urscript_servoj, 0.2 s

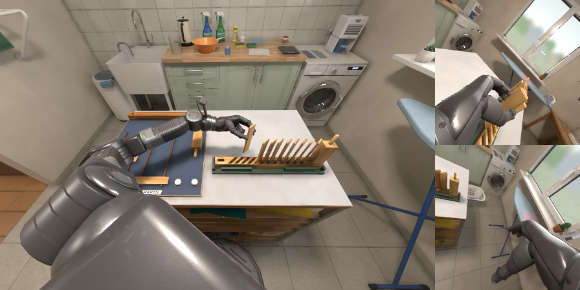R joints 3 81 46 119 89 -103 23, 317 -439 1193, 0 0 -100, 100 0 0, 96, tips 15 -12 123, 21 106 124, 4 106 125, -13 107 122, -28 104 102. L joints 21 58 -26 100 136 -40 7, 453 186 1019, -15 -98 -15, -99 15 1, 26, tips 14 -26 124, 23 -68 125, 6 -68 125, -10 -42 56, -22 -42 51. Torso joints 323. Base. Head 36 48. Camera 64 46 1411, 53 39 -75, 59 -81 -1
servoj([0.0573, 1.4085, 0.8107, 2.0757, 1.5477, -1.8050, 0.3958]) # right
rq_move(0) # right
set_thumb([0.015, -0.012, 0.123]) # right
set_index([0.021, 0.106, 0.124]) # right
set_middle([0.004, 0.106, 0.125]) # right
set_ring([-0.013, 0.107, 0.122]) # right
set_little([-0.028, 0.104, 0.102]) # right
servoj([0.3587, 1.0037, -0.4594, 1.7474, 2.3651, -0.7008, 0.1292]) # left
rq_move(185) # left
set_thumb([0.014, -0.026, 0.124]) # left
set_index([0.023, -0.068, 0.125]) # left
set_middle([0.006, -0.068, 0.125]) # left
set_ring([-0.010, -0.042, 0.056]) # left
set_little([-0.022, -0.042, 0.051]) # left
set_torso([0.323])
set_base([0.000, 0.000, 0.0000])
set_head([0.6267, 0.8365])

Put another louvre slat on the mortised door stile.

servoj([0.0567, 1.4069, 0.8105, 2.0768, 1.5467, -1.8049, 0.3959]) # right
servoj([0.3257, 0.9622, -0.4818, 1.7954, 2.3804, -0.6456, 0.0865]) # left
rq_move(224) # left
set_thumb([0.016, -0.049, 0.117]) # left
set_index([0.023, -0.057, 0.122]) # left
set_middle([0.005, -0.056, 0.121]) # left
set_base([0.000, 0.000, 0.0002])
set_head([0.6291, 0.8365])
